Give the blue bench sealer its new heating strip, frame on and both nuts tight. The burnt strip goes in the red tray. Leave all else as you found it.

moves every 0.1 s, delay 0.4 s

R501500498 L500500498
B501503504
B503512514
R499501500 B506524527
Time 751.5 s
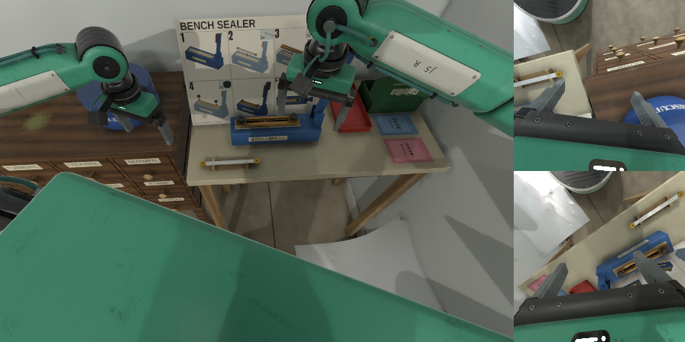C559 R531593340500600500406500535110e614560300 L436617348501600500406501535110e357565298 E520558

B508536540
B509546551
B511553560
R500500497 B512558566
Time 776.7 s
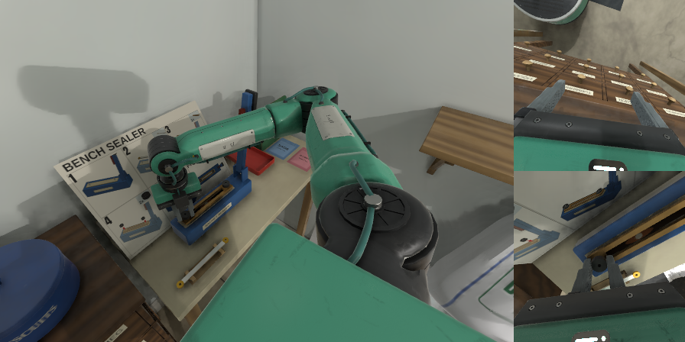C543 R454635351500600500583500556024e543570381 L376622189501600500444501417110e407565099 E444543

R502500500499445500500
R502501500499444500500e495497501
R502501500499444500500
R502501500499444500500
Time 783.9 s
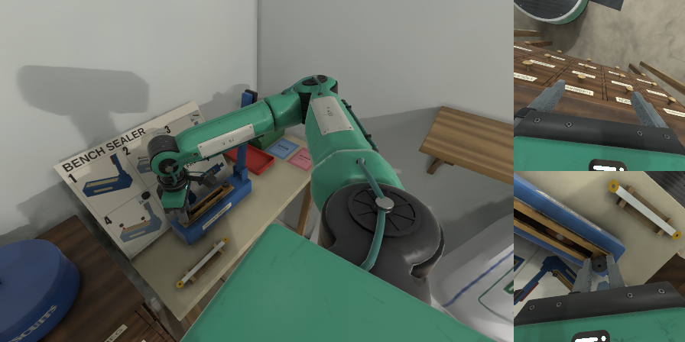C543 R454635351500600500505500400024e542564382 L376622189501600500444501417110e407566099 E444543

R501500499500554500500
R501500500500555500500
R501501500500556500500
R501500500501556500500e494503500
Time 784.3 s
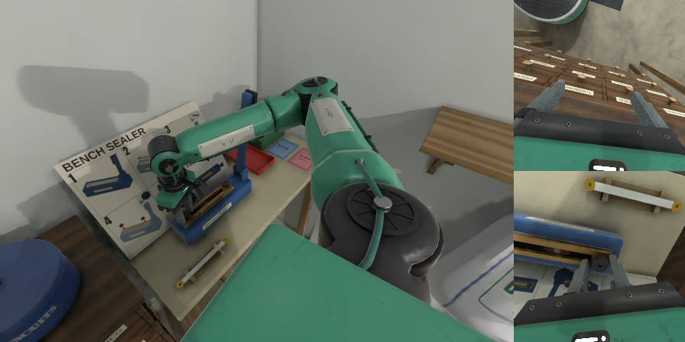C543 R454635351500600500461500408034e542565381 L376622189501600500444501417110e407565099 E444543

R501500499501556500500
R501500499500556500500
R501501499500556500500
R501500500500556500500e494502500
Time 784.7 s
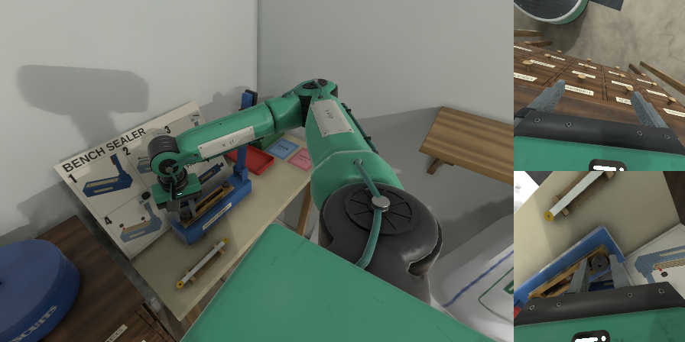C543 R454636351500600500406500467034e542566381 L376622189501600500444501417110e407565099 E444543

R501500500501555500500
R501500500501556500500
R501500499500556500500
R501501499500556500500e495503500
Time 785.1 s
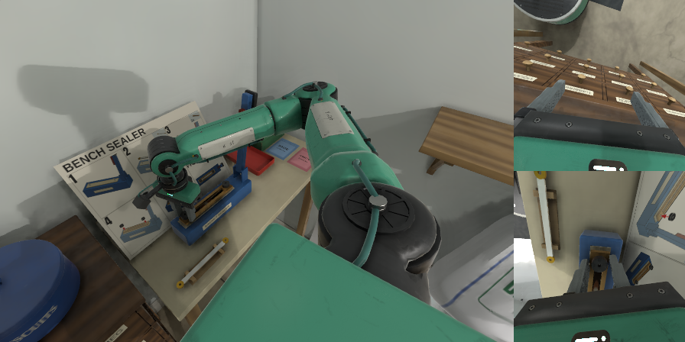C543 R454636351500600500412500548034e542567381 L376622189501600500444501417110e407565099 E444543

R501500500501556500500
R501500500501555500500
R501500499500556500500
R501501499500556500500e494503500
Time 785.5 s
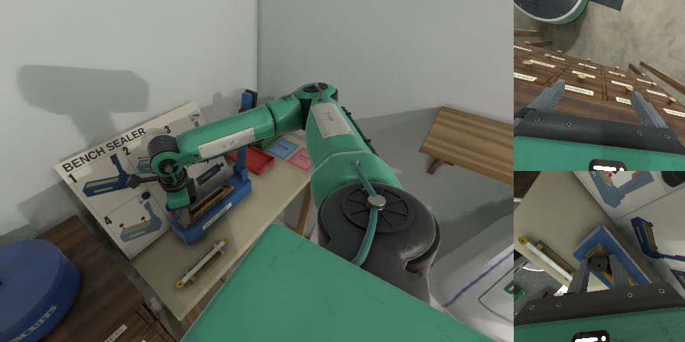C543 R454635351500600499477501597034e543568381 L376622189501600500444501417110e407565099 E444543

R501501500501556500500
R501500500501554500500
R501500499500544500500
R502500499500530500486
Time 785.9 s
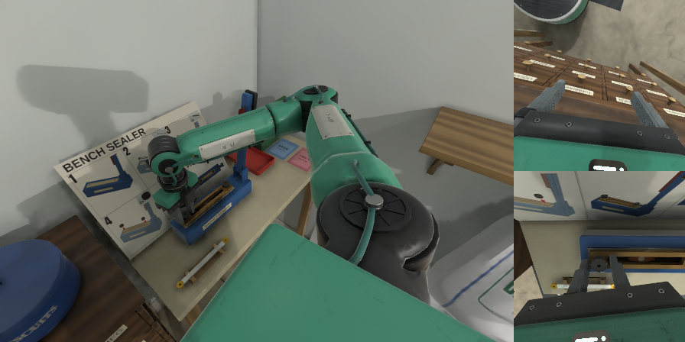C543 R454636351500600499557501582034e543570381 L376622189501600500444501417110e407565099 E444543

R501500500500506500500
R501500500500482500500
R502500500500462500500e494496501
R502500500500449500500
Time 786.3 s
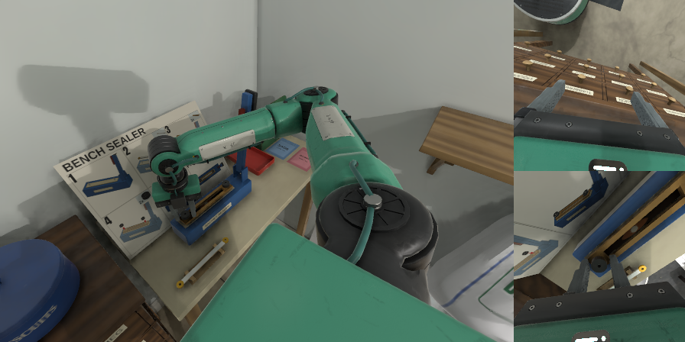C543 R454635351500600500597500525034e543570381 L376622189501600500444501417110e407565099 E444543

R502500500500444500494
R501500500500444500500
R501500500500444500500
R501500500499443500500e494496501
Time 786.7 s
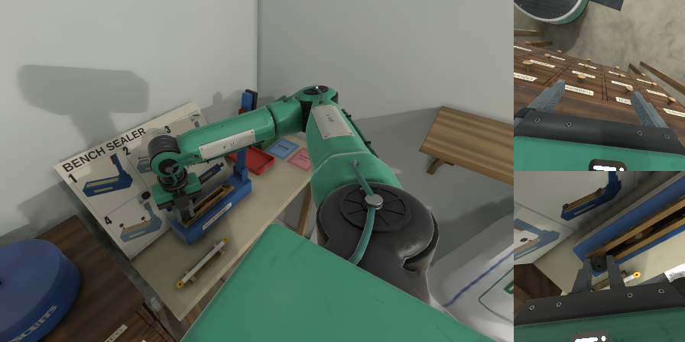C543 R454635351500600500583500556024e543570381 L376622189501600500444501417110e407565099 E444543

R502500500499444500500
R502500500500444500500
R502500500500444500500
R502500500499444500500
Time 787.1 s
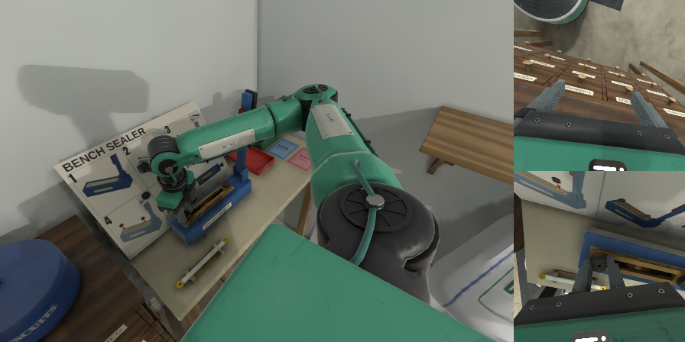C543 R454635351500600500524500597024e543569381 L376622189501600500444501417110e407565099 E444543

R502501500499444500500e494496501
R502501500499444500500
R502501500500444500500
R502501500500444500500
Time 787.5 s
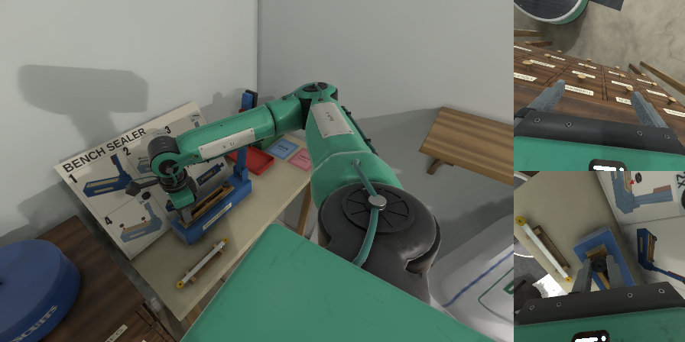C543 R454636351500600500435500576024e543568381 L376622189501600500444501417110e407566099 E444543

R501501500500444500500
R501501500500444500500e491498500
R501501500500444500500
R501501500500444500500
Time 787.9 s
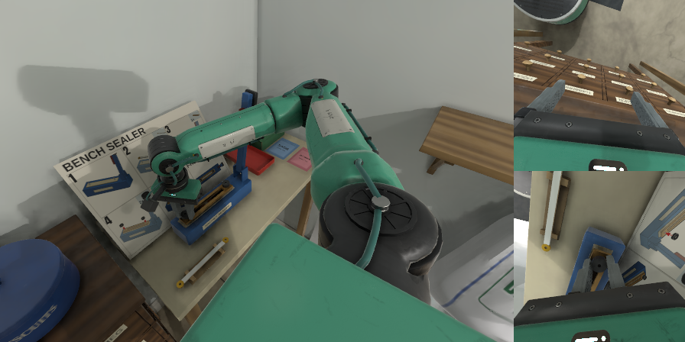C543 R454635351499600500400499503024e543566382 L376622189501600500444501417110e407565099 E444543

R502501500500444500500
R502501500500446500500e492498500
R502501500500456499500
R501501500500468499500
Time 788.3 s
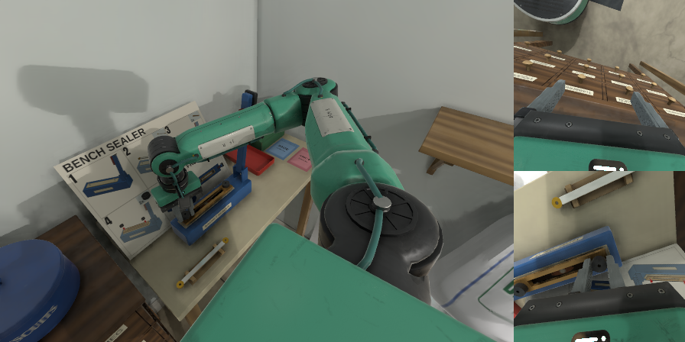C543 R454636351499600500431500428024e542565382 L376622189501600500444501417110e407566099 E444543

R501501500500483500500
hold
R502501499500499500500
hold
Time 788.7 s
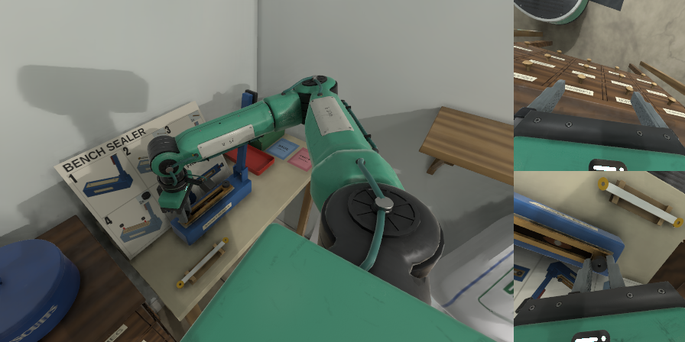C543 R454636351500600500495500400024e542564382 L376622189501600500444501417110e407566099 E444543

hold
R501500500
R501499500
R501497500
R502496500
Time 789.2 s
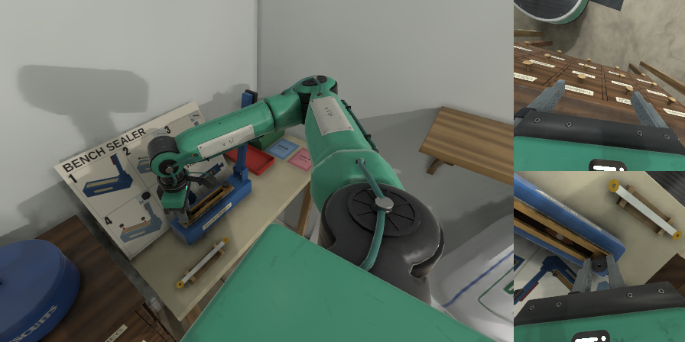C543 R454636351500600500505500400024e542564382 L376622189501600500444501417110e407566099 E444543

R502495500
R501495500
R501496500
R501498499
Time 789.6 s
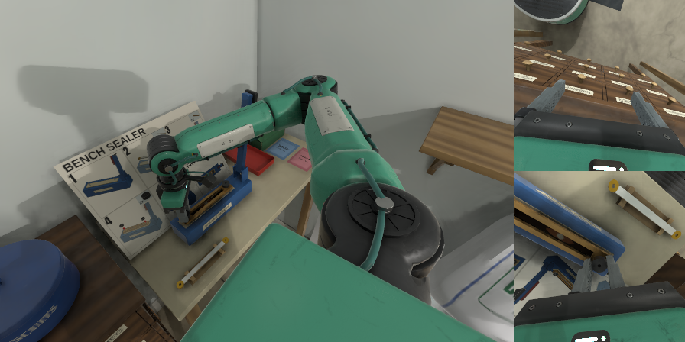C543 R454635351500600500505500400024e542564382 L376622189501600500444501417110e407565099 E444543

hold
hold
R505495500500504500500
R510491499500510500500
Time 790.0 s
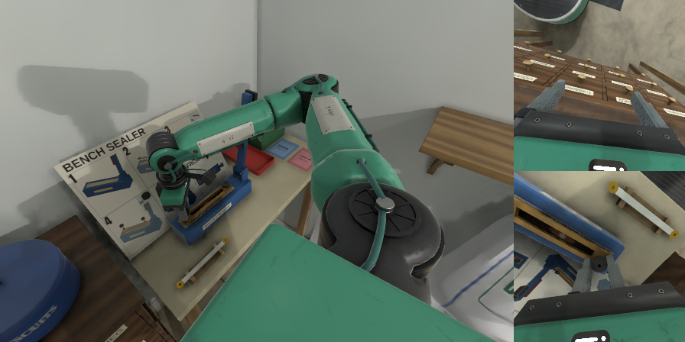C543 R454633351500600500505500400025e542563382 L376622189501600500444501417110e407565099 E444543

R521493499500522500500
R532498499500533500500
R539501498500539500500
R540500498500541500500
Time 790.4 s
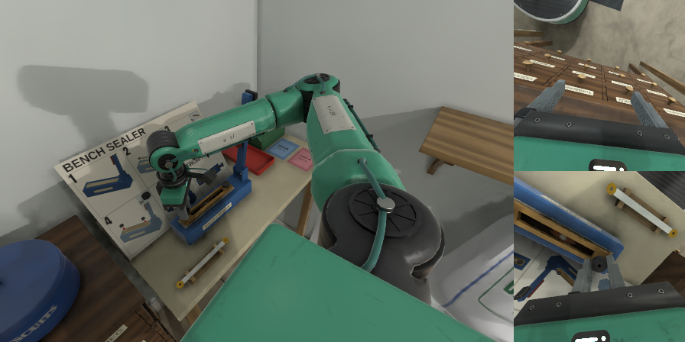C543 R455631351500600500501500400024e543563382 L376622189501600500444501417110e407565099 E444543

R540500498500541500500e533497492
R540501498500542500500e535494491
R540501499500542500500
R539503499500541499500
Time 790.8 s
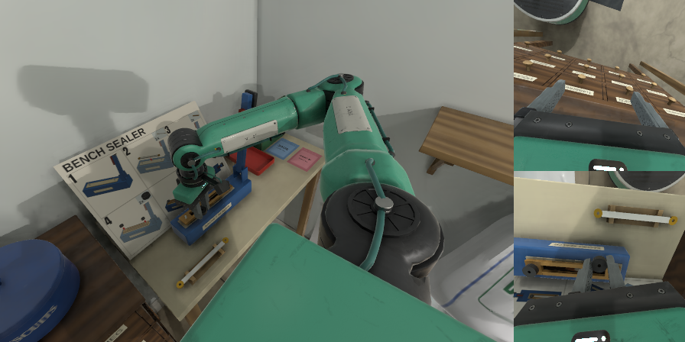C543 R469630350500600500453500412024e555563380 L376622189501600500444501417110e407565099 E444543

R535516498500539499500
R527531498500535500500
R515541499500525500500
R506542500500515500500
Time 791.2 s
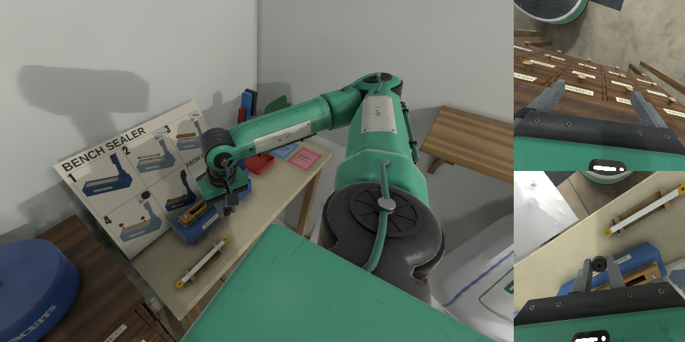C543 R486630350499600500410499456024e574560375 L376621189501600500444501417110e407566099 E444543

R501533499500508500500
R501522499500504500500
R501514499
R501511499
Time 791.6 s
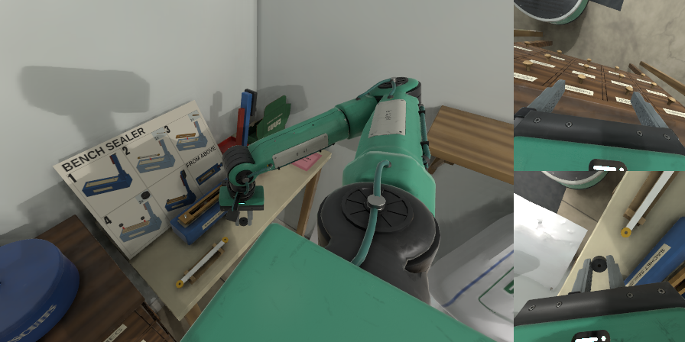C543 R495644350500600500400500499024e583561371 L376621189501600500444501417110e406566099 E444543

R501506500
hold
hold
hold
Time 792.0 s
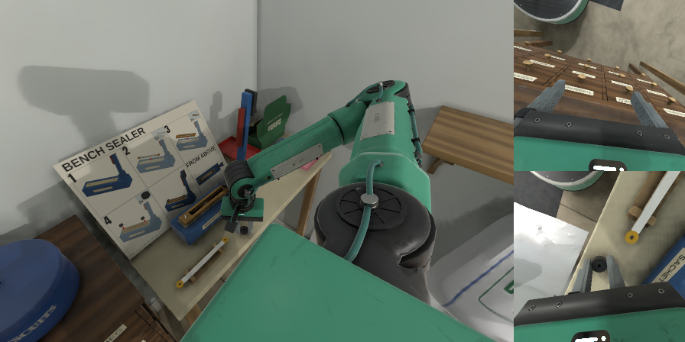C543 R495653349500600499400500505024e580563372 L376621189501600500444501417110e406566099 E444543

R501501499500501501516
hold
R501500500500500500500
R501500500
hold
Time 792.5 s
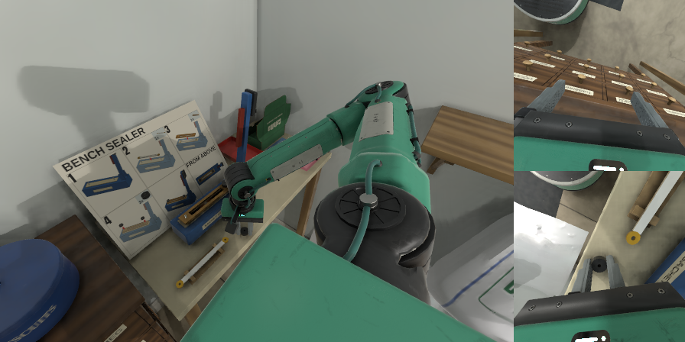C543 R495654349500600499400500505024e579564372 L376621189501600500444501417110e406566099 E444543

hold
R501491499
R501481499501501500500
R501469500501503500500
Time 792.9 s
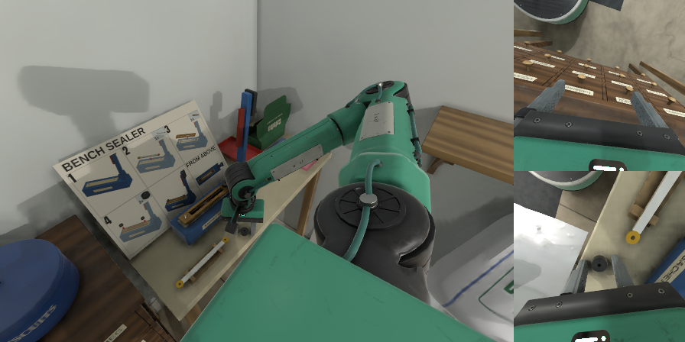C543 R495654350500600499400500506040e579564372 L376621189501600500444501417110e407566099 E444543

R500460500500506500500
R500452501500510500500
R498450502500515500500
R493459508500526500500
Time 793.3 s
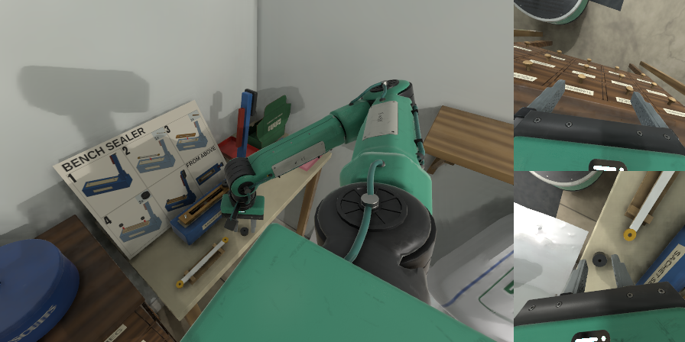C543 R495648349500600500400500507040e581563372 L376621189501600500444501417110e407566099 E444543

R487470513500536500500
R483484516500541499500e478499512
R482496518500542499500e476499513
R482500518500543500500e476500512
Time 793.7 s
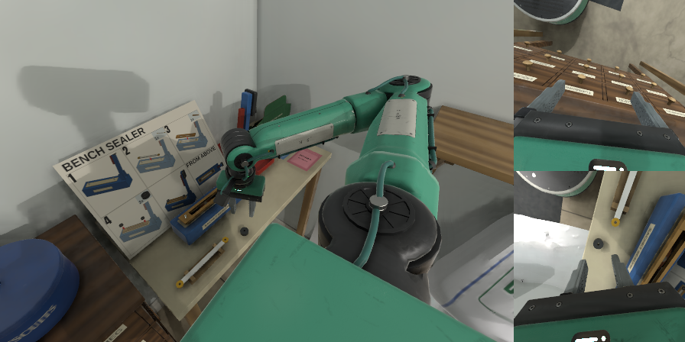C543 R494628350499600500403499525040e586559369 L376621189501600500444501417110e406566099 E444543

R483501518501543500500
R483500519501543500500
R484501521501542501500
R489501530501536501500
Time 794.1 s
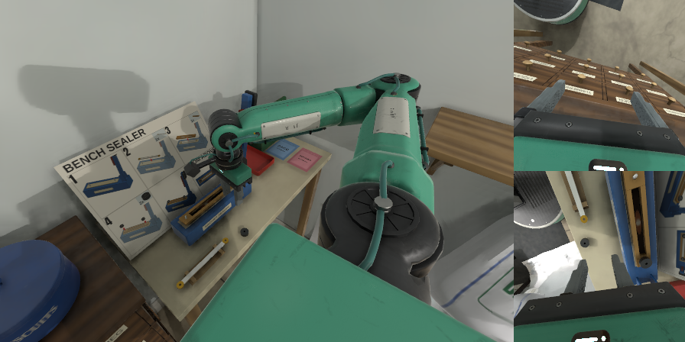C543 R487623358500600500436500577040e580559372 L376622189501600500444501417110e407566099 E444543

R495501539500528500500
R501501537500517500500
R504503528501508500500
R504508515501503500500
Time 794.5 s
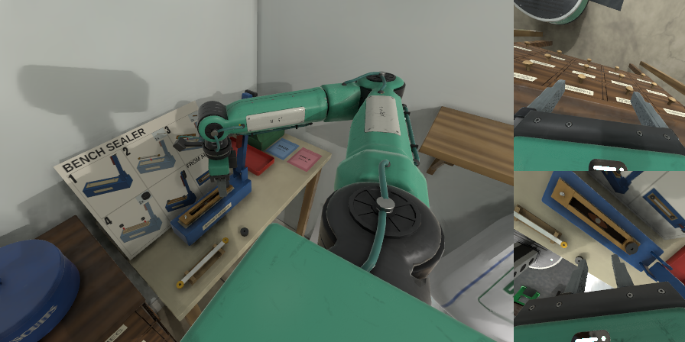C543 R479623367500600500493500600040e574560375 L376622189501600500444501417110e407566099 E444543

R502511505
R501508500
hold
hold
